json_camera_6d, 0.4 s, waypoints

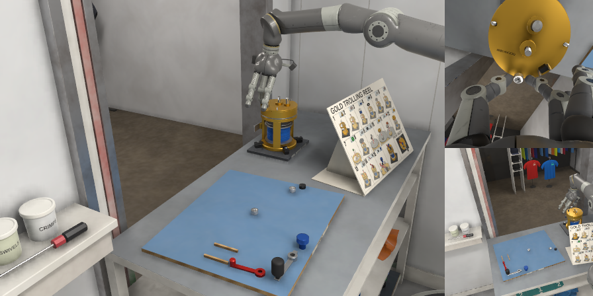R 162 -200 1668, -8 86 50, -37 44 -82, 25, tips 0 -25 176, 30 109 169, 0 23 178, -30 111 168. Base. Camera 1522, -4 -91 -41
{"arm": {"position": [0.162, -0.200, 1.668], "rotation": [0.926, 0.248, -0.285, -0.370, 0.444, -0.816], "gripper": 0.025, "thumb": [0.000, -0.025, 0.176], "index": [0.030, 0.109, 0.169], "middle": [0.000, 0.023, 0.178], "ring": [-0.030, 0.111, 0.168]}, "base": [0.000, 0.000, 0.000]}

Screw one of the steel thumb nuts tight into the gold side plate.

{"arm": {"position": [0.162, -0.200, 1.668], "rotation": [0.924, 0.251, -0.289, -0.375, 0.444, -0.814], "gripper": 0.018, "thumb": [0.000, -0.021, 0.176], "index": [0.030, 0.124, 0.157], "middle": [0.000, 0.019, 0.178], "ring": [-0.030, 0.124, 0.158]}, "base": [0.000, 0.000, 0.000]}
